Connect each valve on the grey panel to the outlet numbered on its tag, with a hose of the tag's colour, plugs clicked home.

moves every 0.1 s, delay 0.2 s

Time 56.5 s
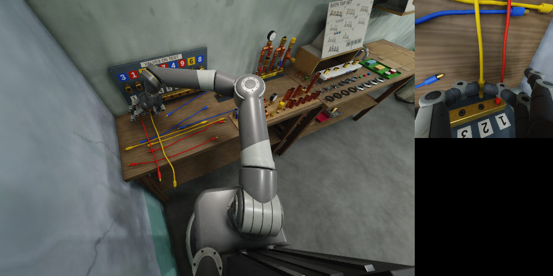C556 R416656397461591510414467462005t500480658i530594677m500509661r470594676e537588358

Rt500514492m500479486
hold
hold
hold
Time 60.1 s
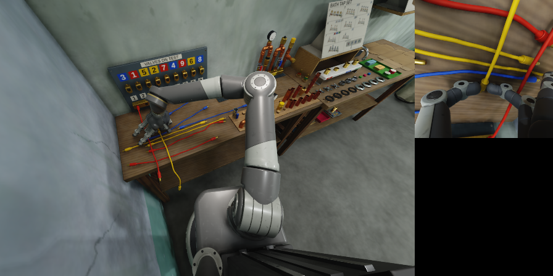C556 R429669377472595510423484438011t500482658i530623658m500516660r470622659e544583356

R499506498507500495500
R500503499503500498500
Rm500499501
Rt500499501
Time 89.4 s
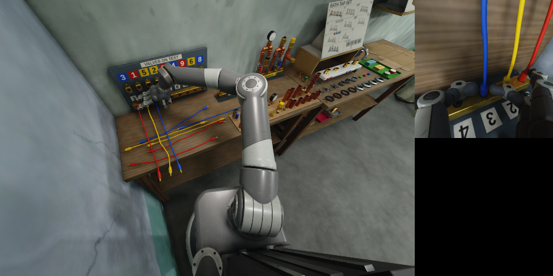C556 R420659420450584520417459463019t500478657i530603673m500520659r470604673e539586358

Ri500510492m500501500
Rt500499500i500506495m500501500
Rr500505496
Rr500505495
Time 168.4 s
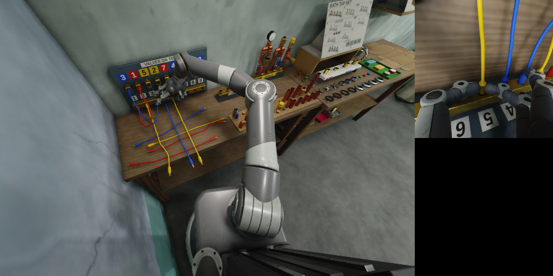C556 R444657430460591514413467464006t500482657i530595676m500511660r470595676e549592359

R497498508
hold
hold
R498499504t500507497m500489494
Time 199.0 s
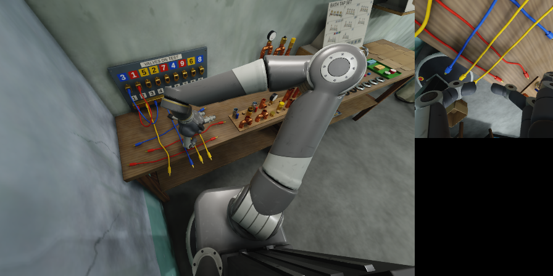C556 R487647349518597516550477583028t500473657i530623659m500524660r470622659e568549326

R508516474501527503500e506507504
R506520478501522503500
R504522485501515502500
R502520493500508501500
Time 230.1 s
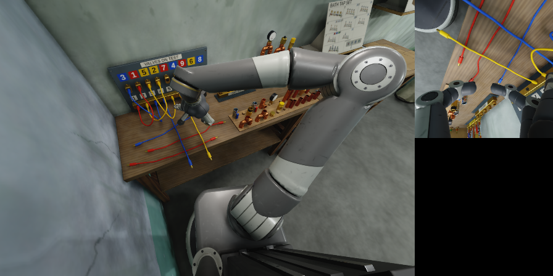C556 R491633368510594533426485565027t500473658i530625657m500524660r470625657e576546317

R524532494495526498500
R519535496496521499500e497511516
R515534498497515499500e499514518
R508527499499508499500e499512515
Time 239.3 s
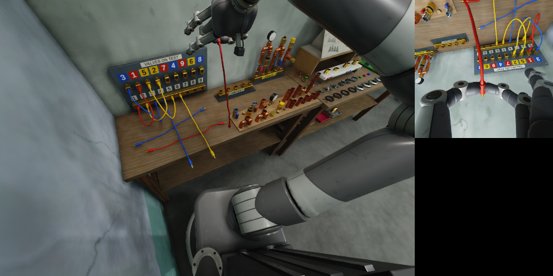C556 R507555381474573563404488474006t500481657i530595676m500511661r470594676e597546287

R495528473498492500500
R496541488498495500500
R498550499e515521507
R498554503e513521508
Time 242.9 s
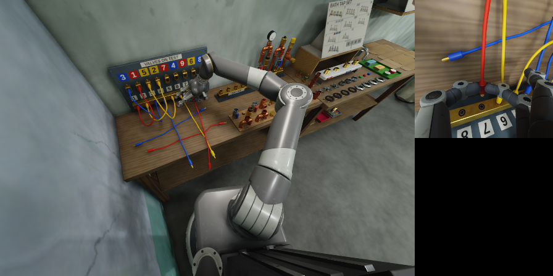C556 R476656426461591512413468462007t500481658i530594676m500511661r470595677e575590350

hold
hold
hold
hold
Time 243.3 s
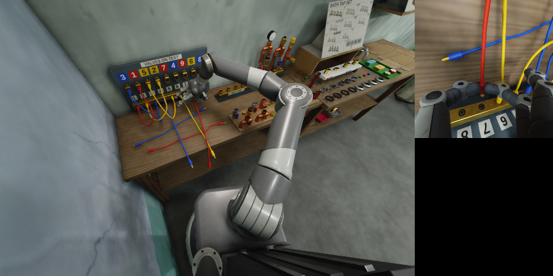C556 R476656426461591512413468462007t500481658i530594676m500511661r470595677e575590350

hold
hold
R496500507499500500500
R492500515499501500500
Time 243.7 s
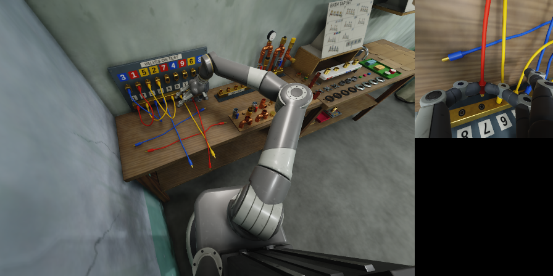C556 R476656426461591512413468462007t500481658i530594676m500511661r470595677e575590350

R489501519499502500500
R490501520499502499500
R492500518e480506509
R493500514
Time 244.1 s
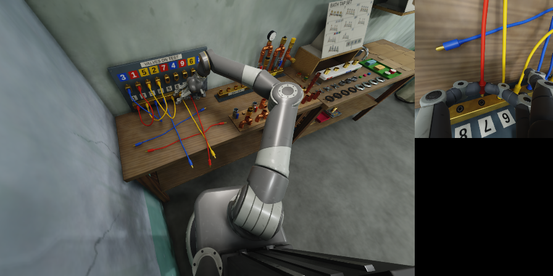C556 R472656432461591511413467464007t500481658i530594676m500511661r470595677e569591353

R495500510r500500499
R496500508
R497500507
R497500507
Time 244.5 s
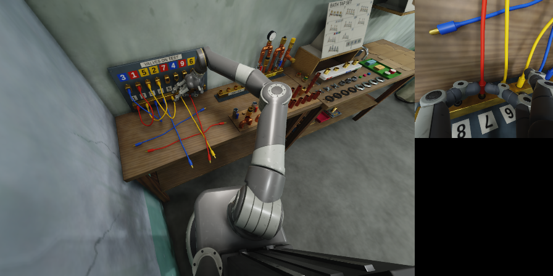C556 R470657438462592511412468464007t500481658i530594676m500511661r470594677e562593356

R497500506t500507496i500501500m500487492
R497500505t500509496m500485491
Rt500510495m500483490
R499500503t500511494m500481488
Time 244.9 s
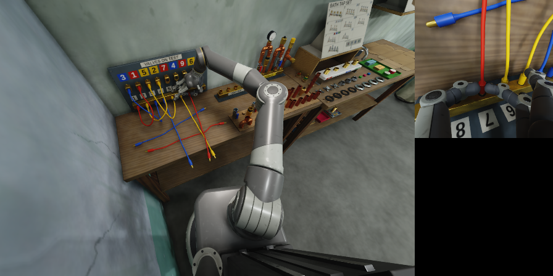C556 R469657440462592511412468464006t500481657i530595676m500511661r470595676e559594357

Rt500512494m500480487
Rt500513493m500479486
hold
R498500504502500501500
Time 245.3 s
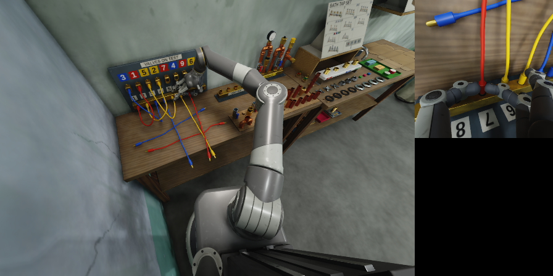C556 R469657441462592511412468464006t500481657i530595676m500511661r470595676e558594357

R497499505503501502500
R496499507505502502500
R496499509506502502500
R496499510506501502500
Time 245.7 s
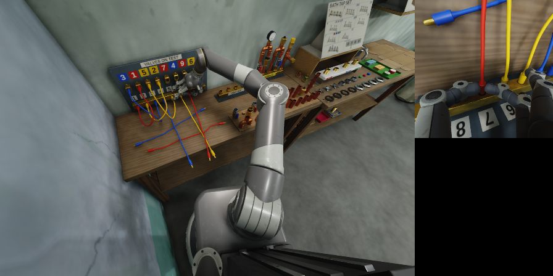C556 R468657441460591514412467465006t500481657i530595676m500511661r470595676e559594357

R496498508504501502500
hold
hold
R498498504t500510495m500483490
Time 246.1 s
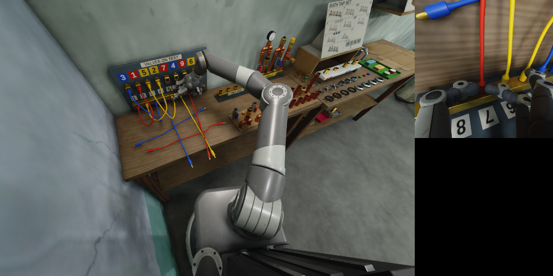C556 R468657442459589520412467465006t500481657i530595676m500511661r470595676e562595356

R499499501t500503498m500494497
R499499500t500499500m500501500
Rt500498500m500502500
R499500501t500497500m500503500
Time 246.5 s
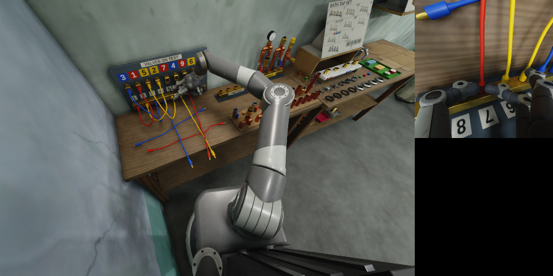C556 R468657442459589521412467465007t500480657i530595676m500511661r470595676e564594355

Rt500496500m500504500
Rt500492501i500514492m500510499r500507497
Rt500494500i500520489m500508499r500516491
Rt500499500i500522486r500528482
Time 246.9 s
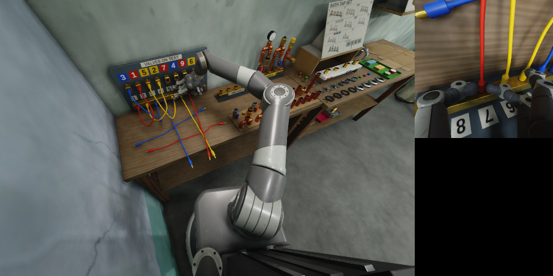C556 R468657442458589521412467465015t500477657i530595676m500515661r470595676e564594355

Rt500501500i500516489m500504500r500519488
Rt500501500i500510492r500521484
Ri500506495r500517484
R499498500500500500500r500514486
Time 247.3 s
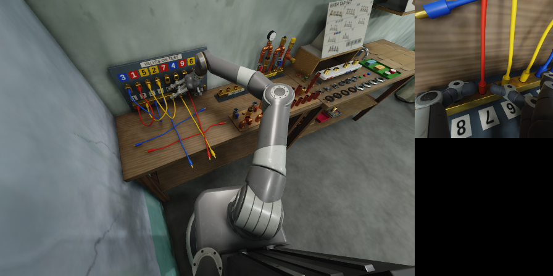C556 R468657442458589521412467464025t500474657i530620661m500523660r470618662e564595355

Ri500504497r500511487
hold
Ri500502498r500508491
hold
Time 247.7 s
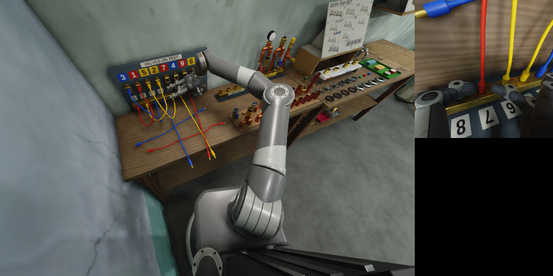C556 R468657442459589521412468464027t500474657i530623658m500524660r470630652e564594355

R500498499r500505494
R502497496
R505497491r500499501
R509493484r500494507e516495493
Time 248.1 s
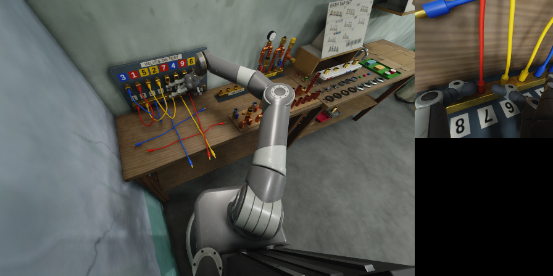C556 R468656442458588521413467464027t500474657i530625657m500524660r470635646e564594355

R513488478500500499500r500493507e521491489
R516480474501500498500r500494506e522481485
R518473472501502497500e522474481
R520477472500509496500r500502498e519471479
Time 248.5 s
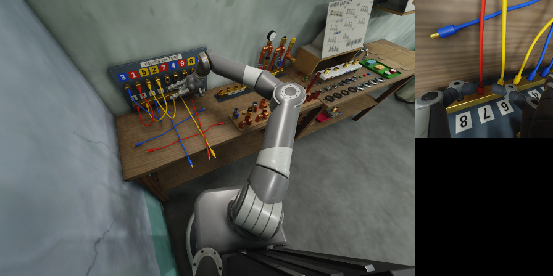C556 R472652434459589522412469464027t500474657i530625657m500524660r470626656e571591352

R520486473500516495500e515471479
R518495475499522495500r500503497
R516500476499527496500
R514502480499529496500
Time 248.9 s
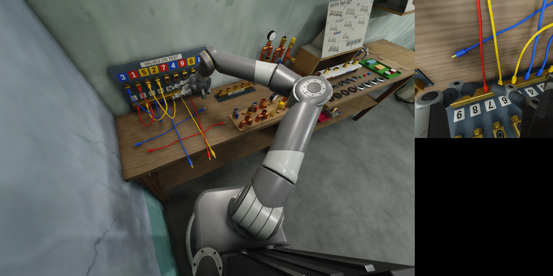C556 R481644422469591529405474480027t500474657i530625657m500524660r470623658e580579343

R511502485498529497500e487476492
R509501491498530497500e481481498
R508501495498530496500e476482501
R507499495497529496500e473484502
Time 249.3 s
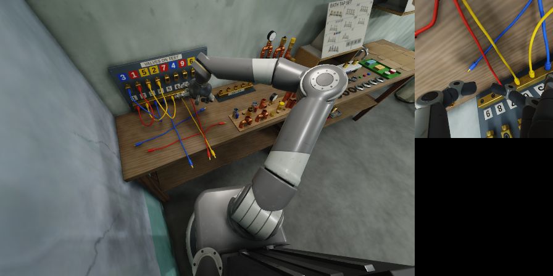C556 R487645414489592537405479524027t500474657i530625657m500524660r470623658e578566336

R507499495497529497500e474488503
R508500496497529498500
R507500497497529498500
R506502500497529498500
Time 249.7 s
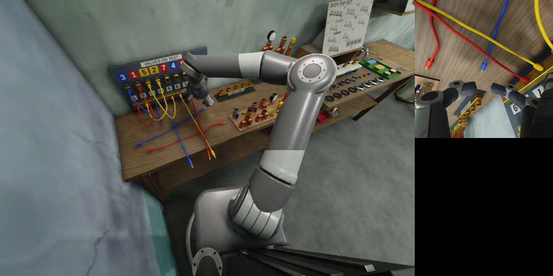C556 R491645412510594534425485564027t500474657i530625657m500524660r470623658e567560337

R504505504496529498500e474506513
R502509509496529499500e473514518
R500513513496528499500e473517519
R499517512497524499500e476519518
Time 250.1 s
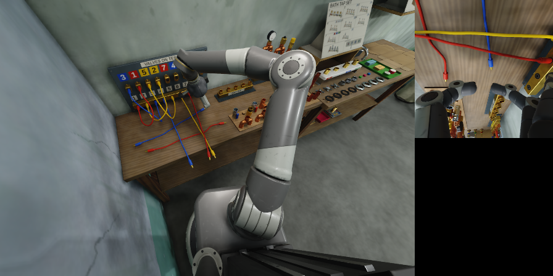C556 R494646412524595520461491591027t500474657i530625657m500524660r470623659e557559341

R499521510498518500500
R500521506499510500500
R500517502
R500509500501500500500
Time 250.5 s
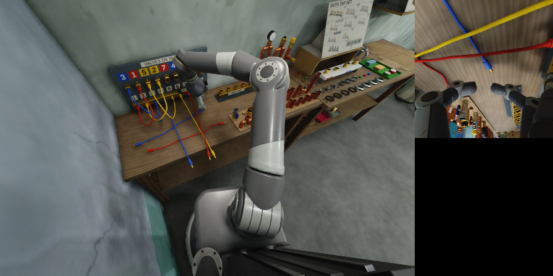C556 R494654417530595507493495600027t500474657i530625657m500524660r470623658e547568348

hold
hold
R500500500
hold
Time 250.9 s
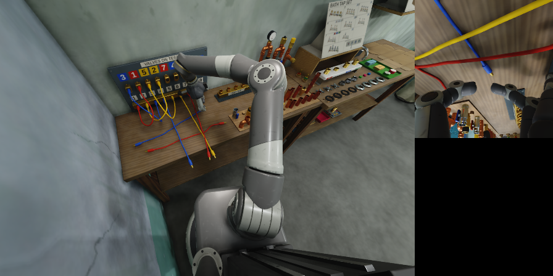C556 R494658417530595507494495600027t500474657i530625657m500524660r470623658e546570350

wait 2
R497510502500501500500
R494520505
R493526506500501500500
R495525504e496517509
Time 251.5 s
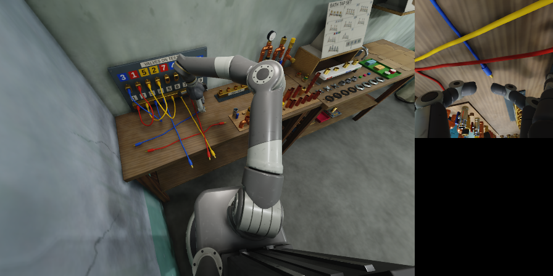C556 R493661418530595506495495600027t500474657i530625657m500524660r470623658e546571351

R498520502e500515507
R499514501
R500506500
R500504500
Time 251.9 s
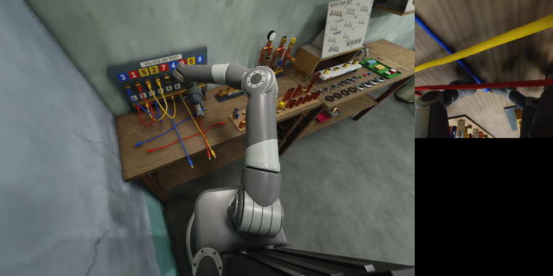C556 R491671419530595506496495600027t500474657i530625657m500524660r470623659e544578354

Rt500499502
hold
Rt500502502m500496500r500502498
Rt500504502m500495500
Rm500495500
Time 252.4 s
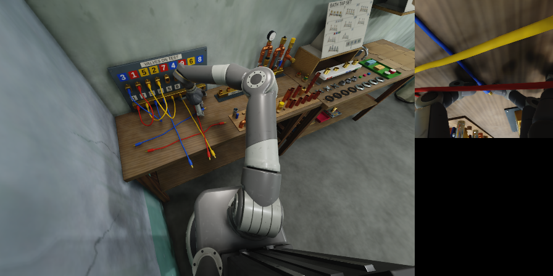C556 R491671420530595506496495600026t500475656i530625657m500524660r470623659e544579355

Rt500503501m500495500r500502498
Rt500502501m500495500
Rt500498501m500499500
Rt500502499i500497503m500493496r500501499
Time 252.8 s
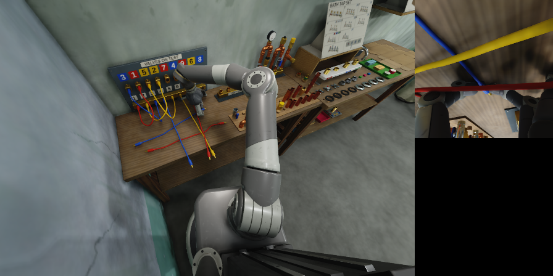C556 R491671419529595506496495600017t500478657i530625657m500518660r470622660e544579355

Rt500507497i500493506m500486492r500498502
Rt500511495i500493506m500482489r500494505
Ri500492506m500486492r500492506
Rt500511496i500492506m500485492r500492506
